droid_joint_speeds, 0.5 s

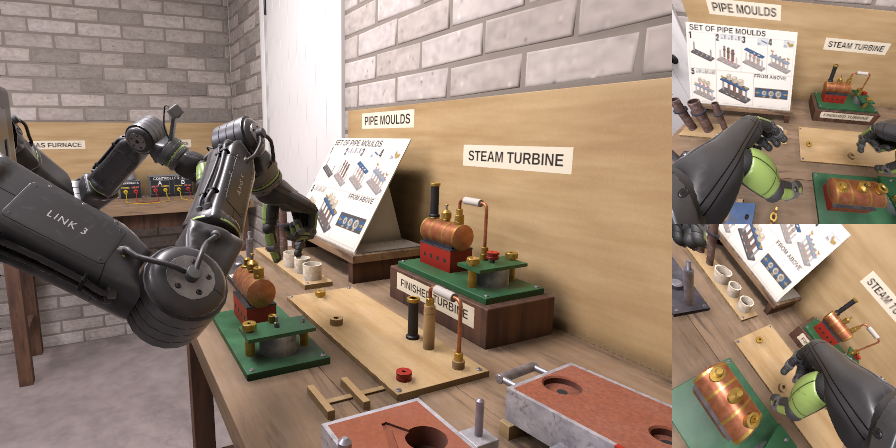R joints 53 14 -45 104 32 -96 32, 515 -15 991, 0 0 -100, 92 38 1, 19, tips 15 23 124, 15 71 125, 6 44 74, -10 40 66, -22 39 59. L joints 30 54 -17 134 49 -79 84, 457 189 1058, 23 -60 -77, -93 -36 0, 62, tips 15 -8 124, 21 -85 125, 4 -86 126, -13 -86 122, -28 -88 109. Torso joints 440. Camera 252 -819 1196, 40 90 -18, 91 -41 -1

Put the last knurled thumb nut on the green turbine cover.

[0.34, -0.41, -0.23, -1.02, 0.09, 0.56, -0.28, 0.80, 0.000, 0.000, 0.000, 0.000, 0.000, 0.000, 0.000, 0.000, 0.000, 0.000, 0.000, 0.000, 0.000, 0.000, 0.000, 0.00, 0.00, 0.00, 0.00, 0.00, -0.01, 0.00, 0.35, 0.000, 0.000, 0.000, 0.000, 0.000, 0.000, 0.000, 0.000, 0.000, 0.000, 0.000, 0.000, 0.000, 0.000, 0.000, -0.001]
